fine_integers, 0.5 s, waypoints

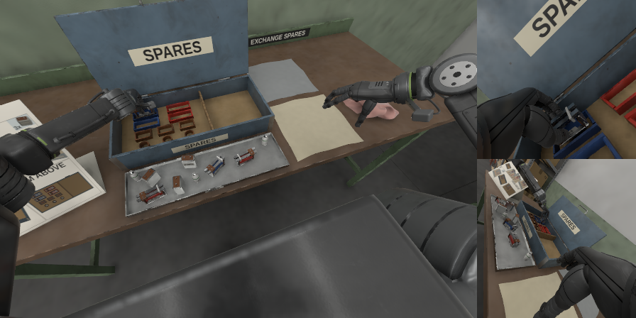R 362 -414 192, 16 13 -98, 78 60 21, 81, tips 13 -10 103, 18 89 104, 3 90 105, -11 90 102, -24 88 86. L 734 143 71, 31 0 -95, -95 -2 -31, 21, tips 13 -21 105, 19 -55 106, 6 -56 105, -9 -36 47, -18 -35 43. Base. Head -20 58. Camera 118 -25 544, 50 -18 -85, -34 -94 0
36247,-41417,19185,13409,27241,2894,8060,1254,-1038,10328,1775,8900,10427,331,8963,10528,-1054,8991,10217,-2366,8785,8576,73360,14305,7082,-20737,20320,-3318,2123,1252,-2147,10467,1926,-5475,10574,560,-5585,10511,-865,-3585,4712,-1830,-3510,4302,0,0,0,-3465,10131

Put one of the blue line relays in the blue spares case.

36246,-41407,19186,13407,27241,2892,8060,1252,-1034,10330,1776,8898,10428,330,8961,10529,-1056,8989,10218,-2367,8784,8577,73335,14279,6133,-20925,20372,-3088,635,1561,-4044,9869,1852,-4546,10284,465,-4862,10209,-894,-3527,4690,-1797,-3509,4292,20,-25,-2,-3463,10131
